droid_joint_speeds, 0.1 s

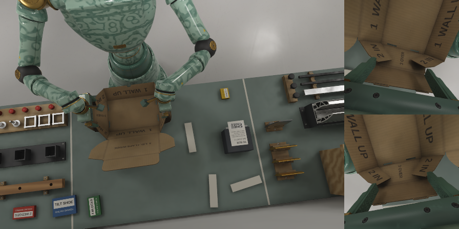R joints 53 29 -47 103 115 -140 20, 452 -150 128, -5 10 -99, 100 -2 -5, 109. L joints 54 29 -48 101 115 -139 17, 459 156 128, -6 -10 -99, -100 -1 7, 109. Torso joints 345. Base. Camera 777 156 1160, -24 4 -97, 16 99 0

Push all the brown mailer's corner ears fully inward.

[-0.05, -0.09, 0.03, -0.29, -0.10, 0.03, -0.23, 0.01, -0.07, -0.09, 0.06, -0.27, -0.11, 0.06, -0.19, 0.01, 0.000, 0.000, 0.000, 0.00]
